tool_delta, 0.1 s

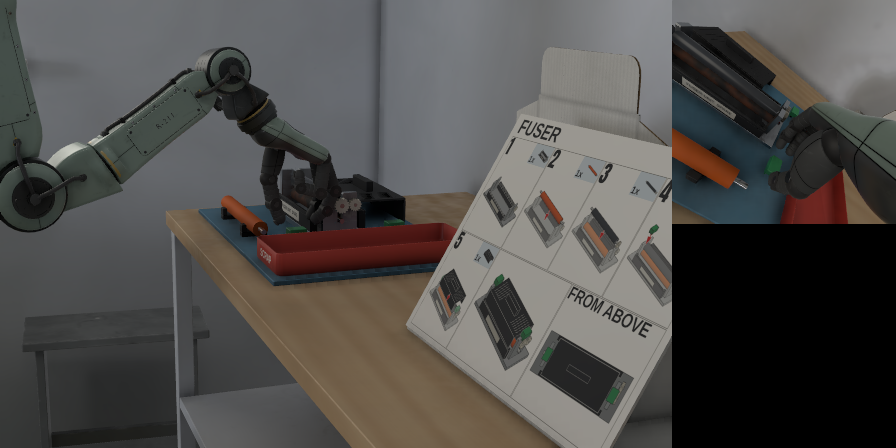R -60 347 1599, 0 100 0, 94 0 33, 38, tips 19 27 149, 31 84 150, 8 85 150, -13 50 74. Base. Camera 411, 0 22 97, 100 -1 0

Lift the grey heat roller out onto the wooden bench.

R519510461491500500499t500501500i500500500m501499500r500499504 B500500500
